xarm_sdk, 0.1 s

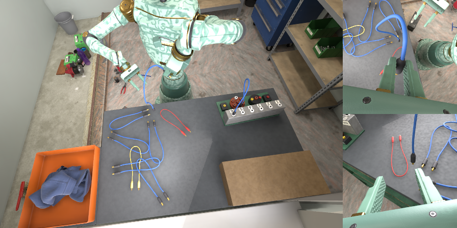R 422 -14 199, 29 79 -54, 94 -35 0, 50. L 501 223 505, 3 -46 -89, -100 -6 0, 14. Base. Camera 898 452 1028, -39 -24 -89, -39 92 -7
right.set_servo_cartesian([422.5, -13.7, 199.3, -179.9, -57.5, 69.6])
right.set_gripper_position(389)
left.set_servo_cartesian([500.6, 222.7, 504.7, -179.8, -27.6, -86.5])
left.set_gripper_position(108)
base.move(0.0, 0.0, 0.0)

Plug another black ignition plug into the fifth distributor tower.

left.set_servo_cartesian([500.4, 222.8, 505.1, -179.8, -27.7, -86.5])
left.set_gripper_position(3)
